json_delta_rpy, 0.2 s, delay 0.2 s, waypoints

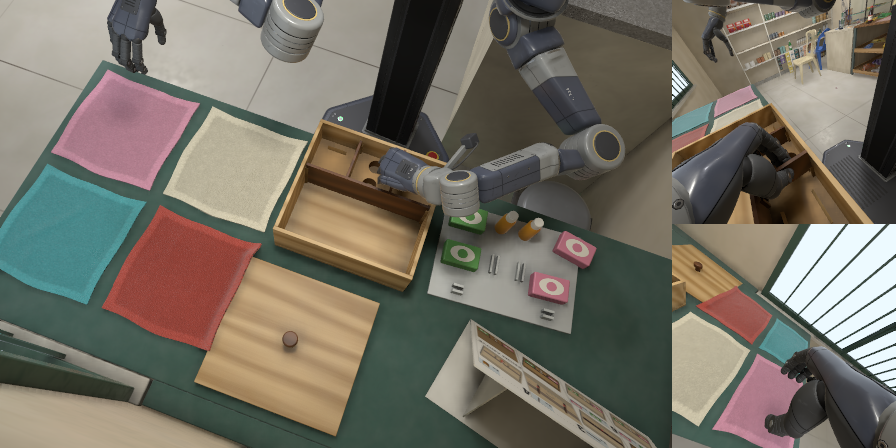R 439 -432 243, 0 0 -100, 100 0 0, 62, tips 15 8 125, 21 85 125, 4 86 125, -12 86 122, -28 89 109. L 381 104 101, -36 -6 -93, 9 99 -10, 0, tips 15 -39 123, 20 -54 125, 5 -52 125, -12 -49 121, -27 -51 109. Base. Camera 949 132 1130, -35 -9 -93, -40 91 7

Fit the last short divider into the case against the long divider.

{"right": {"position": {"x": -0.2, "y": 0.4, "z": 0.3}, "rotation": {"roll": 0.0, "pitch": -0.1, "yaw": 0.0}, "thumb": {"thumb_x": 0.1, "thumb_y": -0.3, "thumb_z": 0.0}, "index": {"index_x": 0.1, "index_y": -0.2, "index_z": 0.6}, "middle": {"middle_x": 0.0, "middle_y": 0.2, "middle_z": 0.0}, "ring": {"ring_x": 0.0, "ring_y": -0.2, "ring_z": 0.0}, "little": {"little_x": -0.1, "little_y": 1.1, "little_z": 0.0}}, "left": {"position": {"x": 0.1, "y": 0.2, "z": -8.3}, "rotation": {"roll": -0.1, "pitch": 0.3, "yaw": 0.0}, "thumb": {"thumb_x": -0.7, "thumb_y": -29.6, "thumb_z": -15.0}, "index": {"index_x": -1.0, "index_y": 22.6, "index_z": -11.9}, "middle": {"middle_x": -0.4, "middle_y": 5.5, "middle_z": -3.6}, "ring": {"ring_x": 0.7, "ring_y": 5.8, "ring_z": -2.9}, "little": {"little_x": 0.0, "little_y": -0.8, "little_z": 0.1}}, "base": {"forward": 0.2, "left": 0.1, "turn_left": 0.0}}
